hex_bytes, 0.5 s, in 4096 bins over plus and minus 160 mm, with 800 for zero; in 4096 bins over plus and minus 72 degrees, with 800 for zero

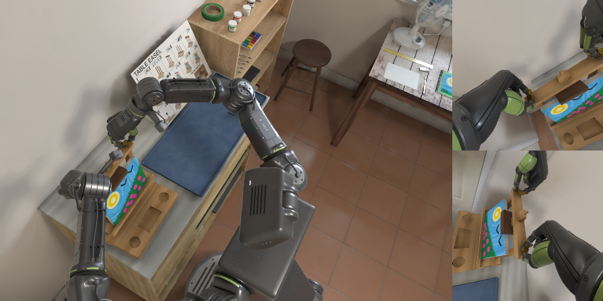R -234 930 601, -6 99 9, -84 0 -54, 3, tips 14 32 124, 17 57 125, 6 44 72, -9 40 63, -21 39 57. L -312 927 430, 5 99 9, 88 0 -47, 2, tips 16 -35 124, 15 -60 126, 6 -44 71, -9 -41 63, -21 -39 57. Base. Camera 1276, 8 84 54, 100 -10 0

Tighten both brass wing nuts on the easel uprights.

803804807807923E41FFF80D80A8048008008008018037C68018007C87FC7FD7EA7FC8057FD7F06E0E3BFEC8008008008008008008027FC7C77FF7F57C97F97F97DB800800800
